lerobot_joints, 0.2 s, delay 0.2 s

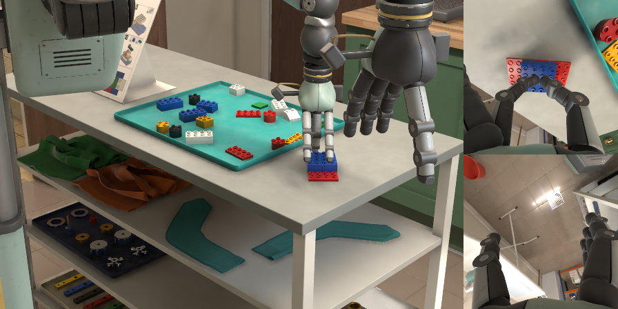R joints 3 130 -11 106 -70 36 17, 385 -551 345, 0 0 -100, 0 100 0, 126, tips 0 -75 145, 23 74 147, 0 74 147, -23 74 147. L joints 89 19 -109 81 -71 1 44, 567 104 59, 0 1 -100, 32 95 0, 0, tips 0 8 144, 23 -103 128, 0 -10 147, -23 -102 129. Torso joints 818. Base. Camera -43 -1297 702, 26 88 -40, 96 -29 -1
{"right_j1.pos": 3.0, "right_j2.pos": 129.7, "right_j3.pos": -11.4, "right_j4.pos": 106.1, "right_j5.pos": -70.2, "right_j6.pos": 35.8, "right_j7.pos": 17.4, "right_grip.pos": 100, "right_thumb_x.pos": 0.0, "right_thumb_y.pos": -75.3, "right_thumb_z.pos": 145.1, "right_index_x.pos": 23.0, "right_index_y.pos": 73.6, "right_index_z.pos": 146.7, "right_middle_x.pos": 0.0, "right_middle_y.pos": 73.6, "right_middle_z.pos": 146.7, "right_ring_x.pos": -23.0, "right_ring_y.pos": 73.6, "right_ring_z.pos": 146.7, "left_j1.pos": 88.5, "left_j2.pos": 19.1, "left_j3.pos": -108.8, "left_j4.pos": 81.0, "left_j5.pos": -70.9, "left_j6.pos": 1.4, "left_j7.pos": 43.7, "left_grip.pos": 0, "left_thumb_x.pos": 0.0, "left_thumb_y.pos": 7.9, "left_thumb_z.pos": 144.1, "left_index_x.pos": 23.0, "left_index_y.pos": -103.3, "left_index_z.pos": 128.2, "left_middle_x.pos": 0.0, "left_middle_y.pos": -9.6, "left_middle_z.pos": 147.1, "left_ring_x.pos": -23.0, "left_ring_y.pos": -102.4, "left_ring_z.pos": 129.4, "t1.pos": 818.4, "forward.pos": 0.0, "left.pos": 0.0, "turn_left.pos": 0.0}

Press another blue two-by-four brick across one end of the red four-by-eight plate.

{"right_j1.pos": 2.9, "right_j2.pos": 129.6, "right_j3.pos": -11.4, "right_j4.pos": 106.1, "right_j5.pos": -70.2, "right_j6.pos": 35.7, "right_j7.pos": 17.4, "right_grip.pos": 100, "right_thumb_x.pos": 0.0, "right_thumb_y.pos": -75.3, "right_thumb_z.pos": 145.1, "right_index_x.pos": 23.0, "right_index_y.pos": 73.6, "right_index_z.pos": 146.7, "right_middle_x.pos": 0.0, "right_middle_y.pos": 73.6, "right_middle_z.pos": 146.7, "right_ring_x.pos": -23.0, "right_ring_y.pos": 73.6, "right_ring_z.pos": 146.8, "left_j1.pos": 89.2, "left_j2.pos": 19.3, "left_j3.pos": -108.4, "left_j4.pos": 81.4, "left_j5.pos": -71.7, "left_j6.pos": 1.8, "left_j7.pos": 43.8, "left_grip.pos": 3, "left_thumb_x.pos": 0.0, "left_thumb_y.pos": 11.6, "left_thumb_z.pos": 144.8, "left_index_x.pos": 23.0, "left_index_y.pos": -102.6, "left_index_z.pos": 128.8, "left_middle_x.pos": 0.0, "left_middle_y.pos": -10.8, "left_middle_z.pos": 147.4, "left_ring_x.pos": -23.0, "left_ring_y.pos": -104.5, "left_ring_z.pos": 127.4, "t1.pos": 818.9, "forward.pos": -0.4, "left.pos": -0.1, "turn_left.pos": 0.0}
